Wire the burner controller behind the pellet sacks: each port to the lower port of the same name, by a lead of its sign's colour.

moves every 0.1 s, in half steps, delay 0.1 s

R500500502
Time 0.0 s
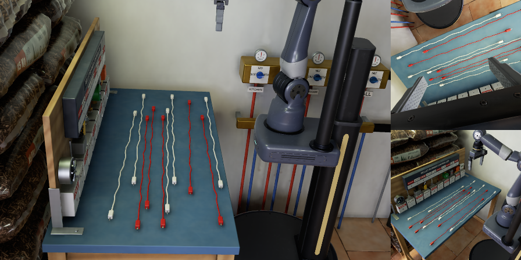C528 R529606641501600500495500400110e606575664

B504503502
B513512507
B524523512
B532532516
B535535518
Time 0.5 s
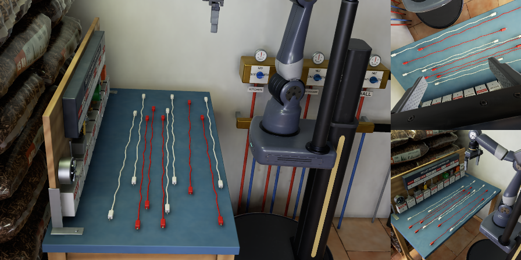C528 R523606633501600500498500400110e600575659

B534534518
B528527515
B519518510
hold
hold
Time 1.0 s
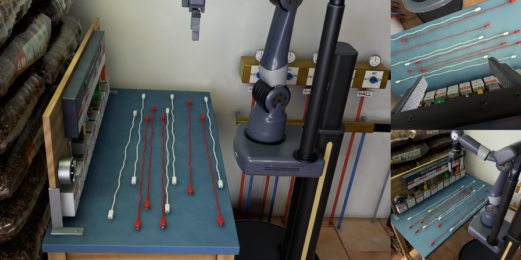C528 R508607613501600500503500400110e584575642

hold
hold
hold
hold
hold
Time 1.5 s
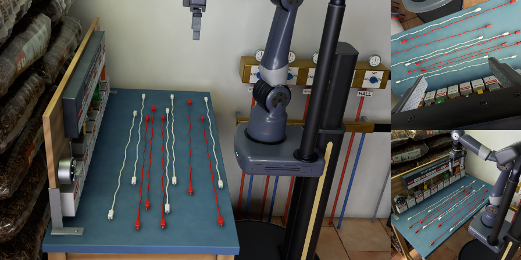C528 R509606614501600500503500400110e584575642

R500502502
R500512502e500512500
R500526502e500528500
R500534502e500538500
R500532502e500536500
R502520502e500522500
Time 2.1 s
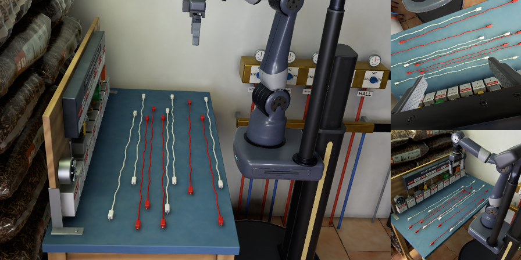C528 R509612614501600500503500400110e584580642

hold
hold
R500500500
hold
hold
R476522487498496508460
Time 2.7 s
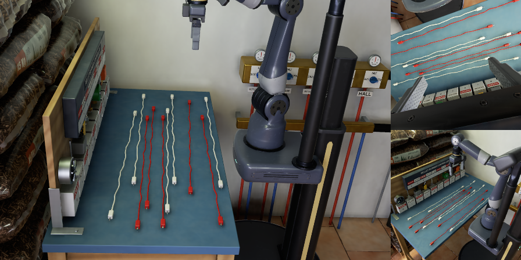C528 R509614614501600500503500400110e584583642

R451544471498494516460
R437558461498492520460
R431562458497492524460
R427566454497490524460
R427566454497490526460
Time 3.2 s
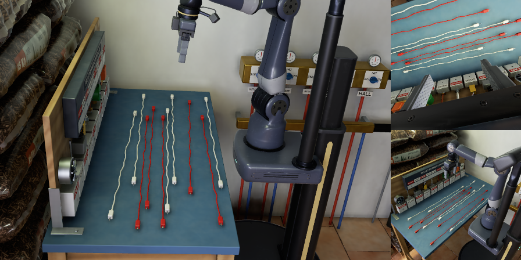C528 R496626605487599498509499400081e580583641

R427566454497490526460
R429564454495490526465
R427564454495490526500
R429562456497490524500
R441552463496492520500
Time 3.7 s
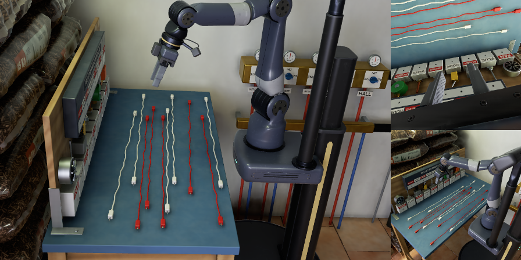C528 R477644592465593493518499402036e572584636

R457538473496494516500
R478518487498496510500
R494504498
hold
hold
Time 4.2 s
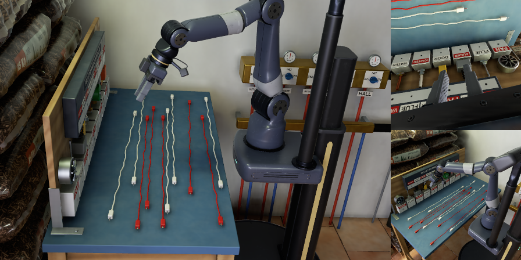C528 R467653586455588489523500403028e566585633

hold
hold
R502498504
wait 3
R512510496500492500500
R526522487500482500500
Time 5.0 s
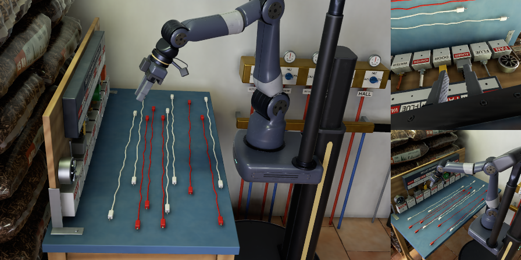C528 R467653586455588489524500403028e567585633

R538534481500472502500
R545542477500466502500
R549546475500462500500
R549548475498462500500
R549546475498462500500
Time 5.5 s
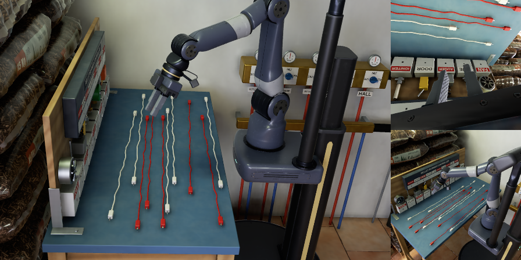C528 R478664580459588476551500414028e571584635

R551548475500462500500
R551550475500462500500
R549548477498462500500
R551548477498462500500
R551548477500462500500
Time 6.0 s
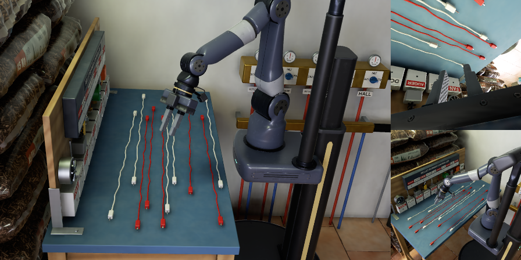C528 R492678573470588462578500438028e572584635

R551548475500462500500
R549548477498462500500
R548552479498462500500
R548558481498460500500
R542570483500460500500
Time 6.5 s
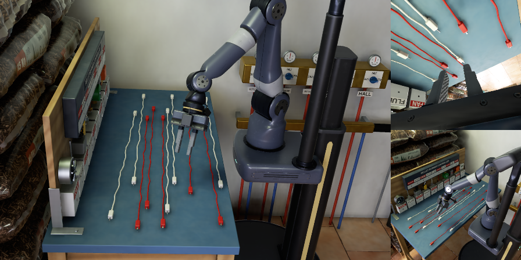C528 R506692566485587453595500470028e568585631

R536578485500464500500
R524578491498474500500
R514568498498484500500
R506538500500492500500
hold
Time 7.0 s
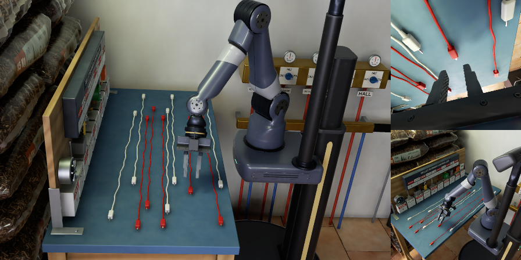C528 R513712563498587451600499494028e554590621

hold
hold
R500520500500494500493
R500542496500488502500
R500550496
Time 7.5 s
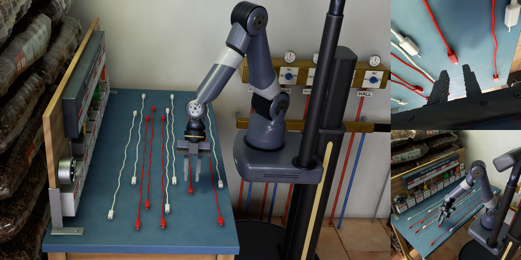C528 R513715563499587451600499498022e552592619

R500542500498498500500
R502524502
R502506502500500500500
hold
R500498502500500500479
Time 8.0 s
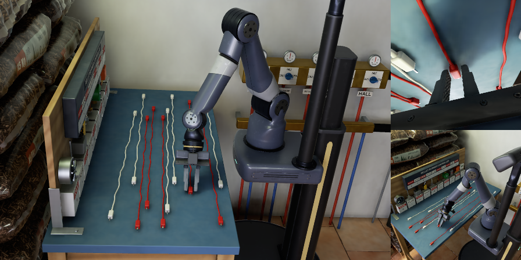C528 R513723562500587450600500500021e545597615

hold
hold
hold
hold
hold
R500468502500502500500
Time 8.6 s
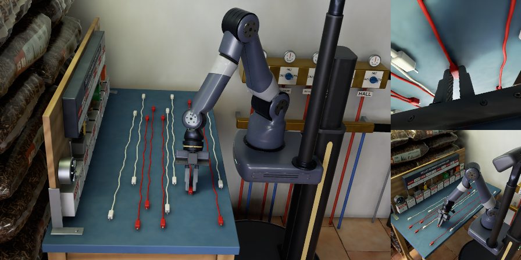C528 R513723562500587450600500500013e545597615

R498436504500508500500
R494420508500518500500
R486424514500526500500
R475440525500532500500
R463458537498536500500
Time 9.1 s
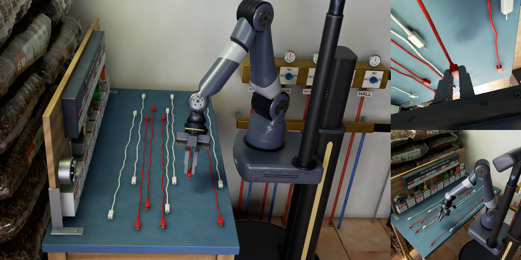C528 R510706564493587451599500485013e557589623

R451470547498538500500
R445478555500536500500
R439486561500536500500
R438490565500536500500
R434492570502536502500
